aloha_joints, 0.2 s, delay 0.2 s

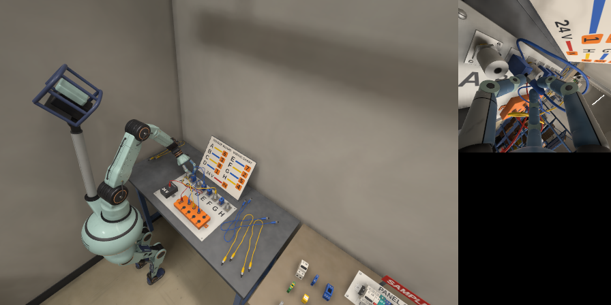R joints -12 26 108 -59 60 136, 469 -82 86, 11 -72 -69, 9 -68 73, 19, tips 0 -25 147, 13 6 146, -12 6 146. Torso joints 262. Base. Camera -207 -948 1191, 60 48 -64, 67 -74 7
[-0.210, 0.446, 1.893, -1.038, 1.045, 2.379, 0.14, 0.000, -0.025, 0.147, 0.013, 0.006, 0.146, -0.012, 0.006, 0.146, 0.262, 0.000, 0.000, 0.000]

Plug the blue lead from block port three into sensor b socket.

[-0.211, 0.451, 1.890, -1.037, 1.044, 2.381, 0.03, 0.000, -0.025, 0.147, 0.004, 0.005, 0.142, -0.004, 0.004, 0.143, 0.262, 0.000, 0.000, 0.000]
